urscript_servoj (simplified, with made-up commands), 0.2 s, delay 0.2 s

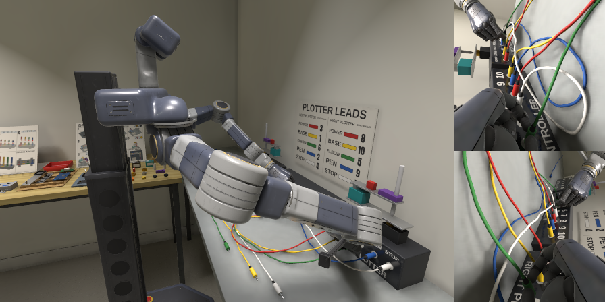R joints 75 88 -115 70 -24 51 37, 530 -391 48, 62 3 -79, -3 100 2, 2, tips 17 35 107, 19 57 108, 7 45 62, -10 44 55, -22 42 50. L joints 19 92 -121 87 35 -13 15, 557 -47 47, 63 -5 -78, 3 100 -4, 1, tips 19 -36 106, 19 -58 108, 6 -45 63, -10 -44 56, -22 -42 51. Torso joints 526. Base. Camera 41 -814 486, 29 92 -27, 95 -30 -1
right: servoj([1.3009, 1.5314, -2.0002, 1.2234, -0.4212, 0.8884, 0.6438])
right: rq_move(251)
right: set_thumb([0.017, 0.035, 0.107])
right: set_index([0.019, 0.057, 0.108])
right: set_middle([0.007, 0.045, 0.062])
right: set_ring([-0.010, 0.044, 0.055])
right: set_little([-0.022, 0.042, 0.050])
left: servoj([0.3289, 1.6039, -2.1038, 1.5253, 0.6055, -0.2345, 0.2669])
left: rq_move(253)
left: set_thumb([0.019, -0.036, 0.106])
left: set_index([0.019, -0.058, 0.108])
left: set_middle([0.006, -0.045, 0.063])
left: set_ring([-0.010, -0.044, 0.056])
left: set_little([-0.022, -0.042, 0.051])
set_torso([0.526])
set_base([0.000, 0.000, 0.0000])

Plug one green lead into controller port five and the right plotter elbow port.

right: servoj([1.2728, 1.5370, -2.0064, 1.1961, -0.4205, 0.8998, 0.6629])
right: rq_move(255)
right: set_thumb([0.018, 0.040, 0.104])
right: set_index([0.020, 0.053, 0.106])
right: set_ring([-0.010, 0.043, 0.056])
right: set_little([-0.022, 0.042, 0.051])
left: servoj([0.3246, 1.6063, -2.1102, 1.5121, 0.6115, -0.2273, 0.2661])
left: rq_move(254)
left: set_thumb([0.020, -0.056, 0.092])
left: set_index([0.022, -0.039, 0.095])
left: set_little([-0.021, -0.042, 0.051])
